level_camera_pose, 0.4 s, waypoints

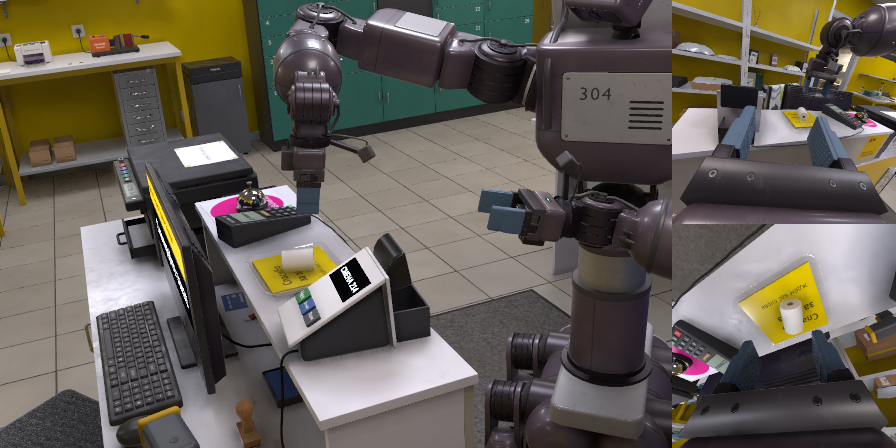R -87 443 1210, -13 99 0, 4 0 -100, 64. L 215 439 1087, -98 -21 -2, -2 -1 100, 65. Camera 585, -3 38 93, 100 8 0
R478611553487599500504500400064 L554610522402479498498499600065

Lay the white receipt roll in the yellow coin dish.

R484604554487599500504501400064
